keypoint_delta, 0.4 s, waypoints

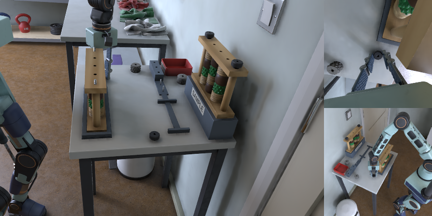R -174 513 931, 0 100 0, -75 0 -66, 31. Camera 541, 6 57 82, 99 -11 0

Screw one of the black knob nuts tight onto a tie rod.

R500494500491500492509500508
